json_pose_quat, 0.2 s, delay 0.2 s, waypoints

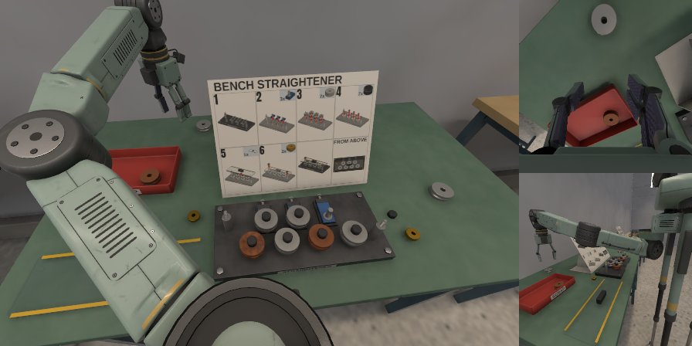R 825 177 137, 0 0 -100, -58 -81 0, 68. Base. Head -7 49. Camera 235 -8 496, 66 -8 -75, -12 -99 0
{"arm": {"position": [0.825, 0.177, 0.137], "rotation": [0.000, -0.952, 0.305, -0.001], "gripper": 0.068}, "base": [0.000, 0.000, 0.000], "head": [-0.120, 0.849]}

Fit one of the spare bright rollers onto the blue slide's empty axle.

{"arm": {"position": [0.825, 0.176, 0.139], "rotation": [-0.001, -0.953, 0.303, -0.002]}, "base": [0.028, 0.015, -0.003]}
